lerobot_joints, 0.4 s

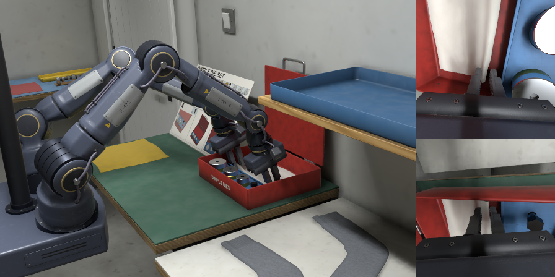R joints -10 49 -25 78 2 35 82, 631 -259 885, 30 0 -95, -95 0 -30, 15. L joints -19 68 15 59 -49 55 -39, 632 -55 884, 30 0 -96, -96 0 -30, 15. Torso joints 513. Base. Camera -162 -1421 1514, 43 84 -32, 88 -47 -6
{"right_j1.pos": -10.3, "right_j2.pos": 49.2, "right_j3.pos": -25.3, "right_j4.pos": 78.2, "right_j5.pos": 2.0, "right_j6.pos": 35.4, "right_j7.pos": 81.9, "right_grip.pos": 14, "left_j1.pos": -19.5, "left_j2.pos": 68.0, "left_j3.pos": 15.0, "left_j4.pos": 59.4, "left_j5.pos": -49.3, "left_j6.pos": 55.5, "left_j7.pos": -38.9, "left_grip.pos": 14, "t1.pos": 513.0, "forward.pos": 0.0, "left.pos": 0.0, "turn_left.pos": 0.0}

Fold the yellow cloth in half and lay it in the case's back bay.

{"right_j1.pos": -15.2, "right_j2.pos": 42.0, "right_j3.pos": -28.2, "right_j4.pos": 79.7, "right_j5.pos": 0.1, "right_j6.pos": 43.3, "right_j7.pos": 83.5, "right_grip.pos": 14, "left_j1.pos": -21.1, "left_j2.pos": 61.4, "left_j3.pos": 16.7, "left_j4.pos": 61.3, "left_j5.pos": -46.3, "left_j6.pos": 61.7, "left_j7.pos": -40.1, "left_grip.pos": 14, "t1.pos": 513.0, "forward.pos": -0.1, "left.pos": 0.1, "turn_left.pos": 0.0}
